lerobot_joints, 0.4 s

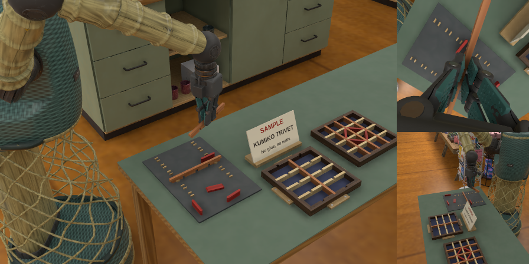R joints 147 33 26 114 -51 -56 -19, 670 -236 184, 1 1 -100, 87 -49 0, 7. Torso joints 621. Base. Camera 746 -1398 982, -7 80 -59, 100 7 -3
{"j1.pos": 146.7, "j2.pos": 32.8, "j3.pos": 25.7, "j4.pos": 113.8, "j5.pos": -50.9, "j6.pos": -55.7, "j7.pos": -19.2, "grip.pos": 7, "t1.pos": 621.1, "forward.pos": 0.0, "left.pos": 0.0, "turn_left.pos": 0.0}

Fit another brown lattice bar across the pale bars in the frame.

{"j1.pos": 139.5, "j2.pos": 32.9, "j3.pos": 32.6, "j4.pos": 98.8, "j5.pos": -50.2, "j6.pos": -64.5, "j7.pos": -41.5, "grip.pos": 0, "t1.pos": 621.2, "forward.pos": -0.1, "left.pos": 0.0, "turn_left.pos": 0.0}
